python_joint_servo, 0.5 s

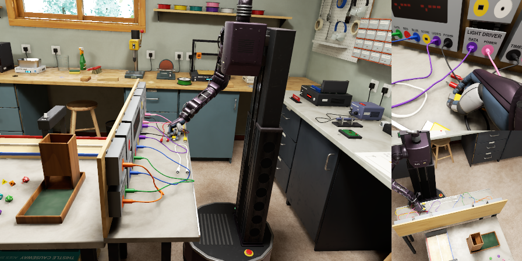R joints -2 36 -51 101 -3 -26 79, 334 -41 11, 0 56 -83, 100 1 0, 7, tips 15 26 104, 14 53 105, 5 37 57, -8 34 51, -18 33 46. Torso joints 791. Base. Camera 327 1317 611, -7 -92 -38, -100 5 6
arm.servo_j([-0.037, 0.634, -0.894, 1.767, -0.056, -0.448, 1.387])
arm.gripper.move(0.007)
arm.move_thumb(0.015, 0.026, 0.104)
arm.move_index(0.014, 0.053, 0.105)
arm.move_middle(0.005, 0.037, 0.057)
arm.move_ring(-0.008, 0.034, 0.051)
arm.move_little(-0.018, 0.033, 0.046)
torso.move(0.791)
base.move(0.000, 0.000, 0.000)

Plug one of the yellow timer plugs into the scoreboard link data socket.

arm.servo_j([-0.035, 0.646, -0.893, 1.760, -0.046, -0.437, 1.387])
arm.gripper.move(0.008)
arm.move_thumb(0.013, 0.025, 0.104)
arm.move_index(0.013, 0.055, 0.105)
arm.move_middle(0.005, 0.037, 0.061)
arm.move_ring(-0.008, 0.034, 0.054)
arm.move_little(-0.018, 0.033, 0.049)
